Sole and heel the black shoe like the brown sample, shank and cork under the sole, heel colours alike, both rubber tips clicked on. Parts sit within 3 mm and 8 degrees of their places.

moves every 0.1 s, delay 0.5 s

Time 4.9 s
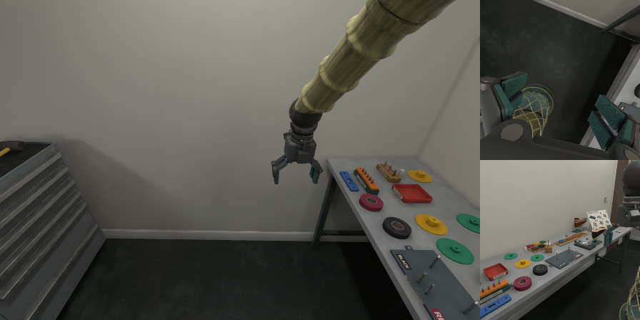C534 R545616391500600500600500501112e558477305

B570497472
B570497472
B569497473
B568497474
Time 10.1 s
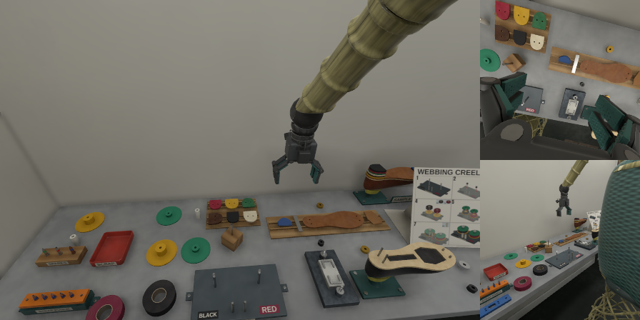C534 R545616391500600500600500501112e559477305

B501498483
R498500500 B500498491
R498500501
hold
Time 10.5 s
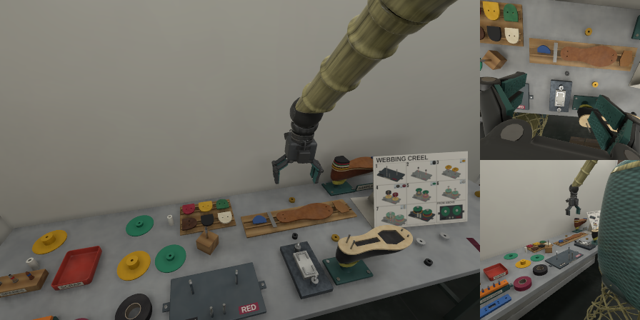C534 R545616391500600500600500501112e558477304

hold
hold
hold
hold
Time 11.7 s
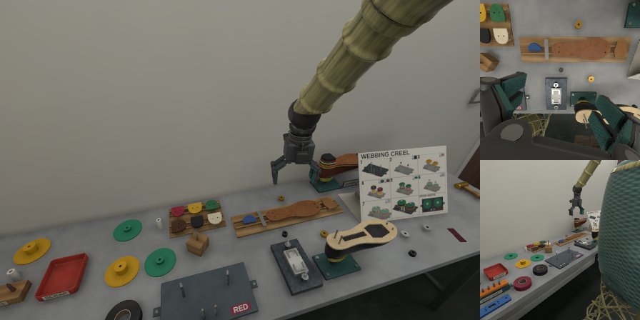C534 R543618392500600500600500495112e556478307

R492525509501518500500
R492525509500517500500
R492525509500517500500
R492525509500517500497
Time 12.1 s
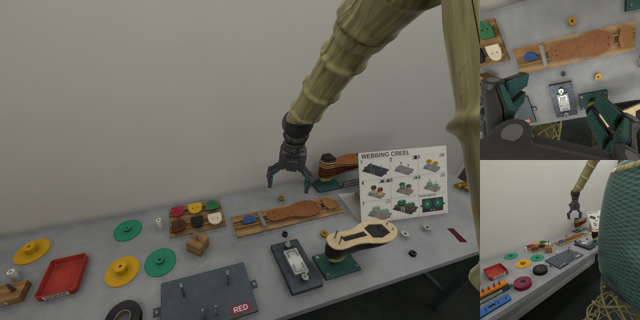C534 R540629396500600499596500471100e547484315

R492525509501518500500
R492525509501517500500
R492525509500517500500
R492526509500517500500
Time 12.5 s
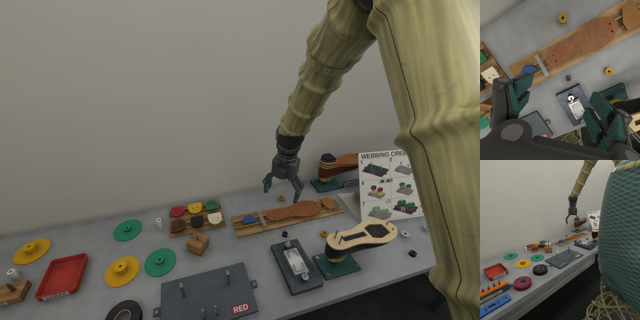C534 R537640400500600500585500447096e539492322

R492526509501518500500
R492525509501518500500
R492524508500517500500
R492524508500516500500e491521512
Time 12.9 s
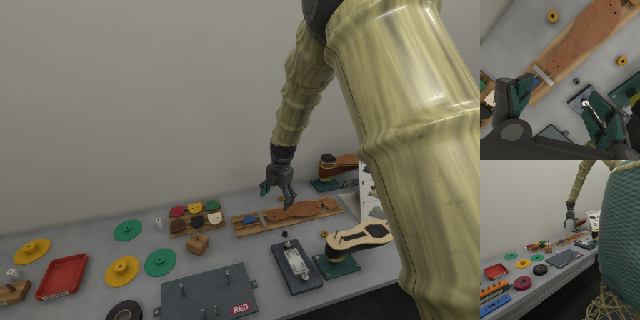C534 R533651405500600500567500426093e531501329

R494521508501514500500e499517511
R495517507501512500500e499514509
R497511503500508500500e497510506
R497506502500505500500e496506503
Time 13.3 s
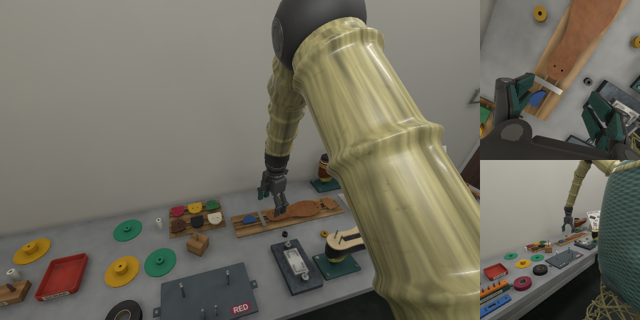C534 R530662409500600500545500411093e524511335

R498502501e498502501
Re500500500
hold
hold
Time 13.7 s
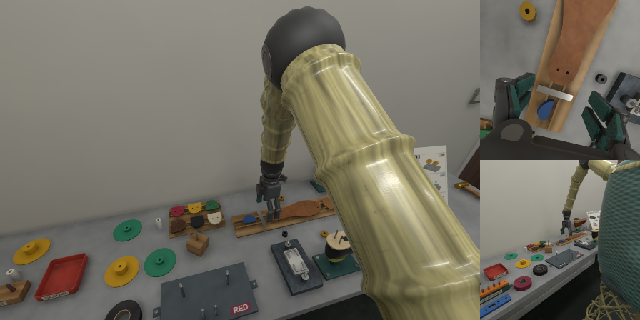C534 R528670411500600500528500404093e522517339

R500500500
hold
hold
R500504500
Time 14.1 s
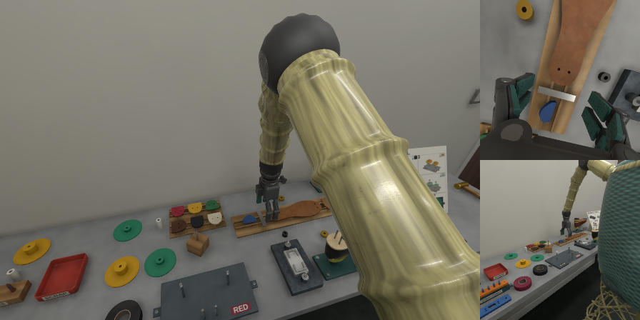C534 R527671412500600500527500404093e522518339

R499508500
R498514500
R498517500500499499500
R498518500
R498516500
R499510500
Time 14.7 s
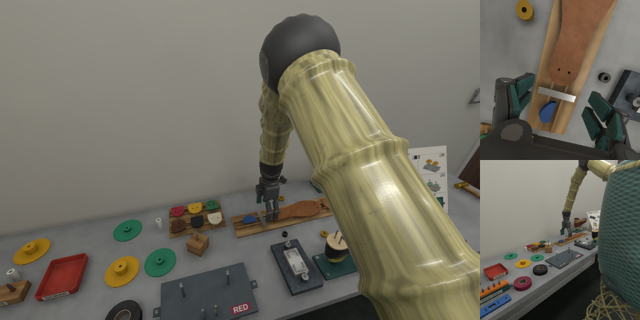C534 R527672412500600500527500404093e522519340

R500506499
hold
R500500500
R500499501500500500484
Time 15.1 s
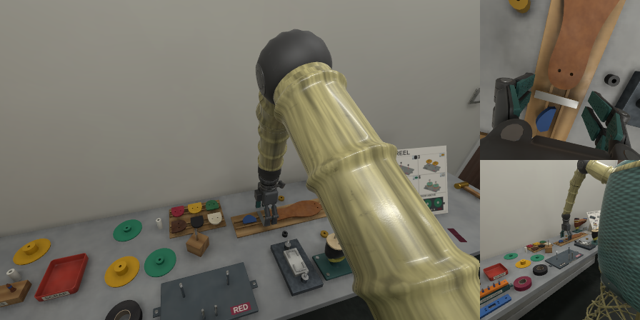C534 R527679412501600500528499404093e521525343

hold
hold
R500500499
hold
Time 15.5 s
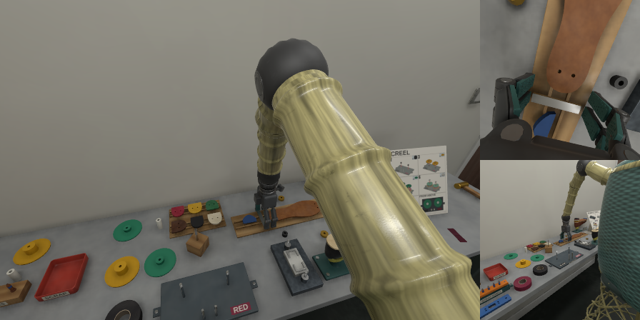C534 R526681412501600500528500404093e521526343

R500498500
R500496500500500500490
R500491500
R500488499
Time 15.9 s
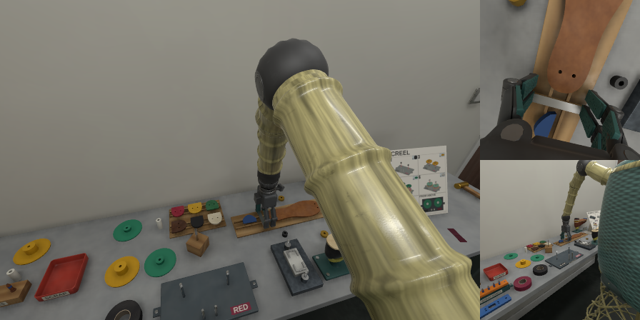C534 R527681412500600500528500404084e521526343

R499485500
R499485500
R500488500
R500493500
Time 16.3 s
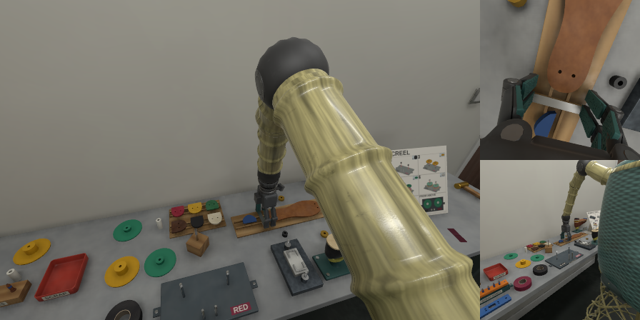C534 R527680412500600500528500404084e521524342

R500496500
hold
hold
hold
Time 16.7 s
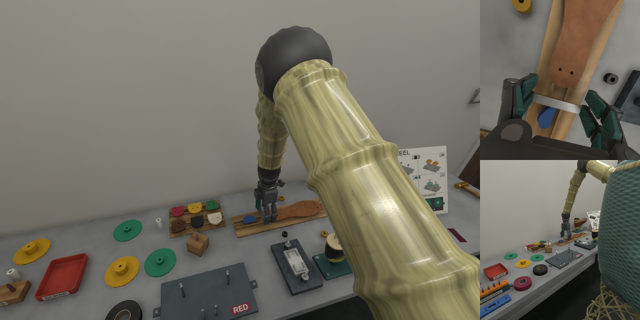C534 R526674412501600500528500404084e521521340

R503497498500498501500
R507493495500495501500
R514486491500491500500
R519481487500487500500
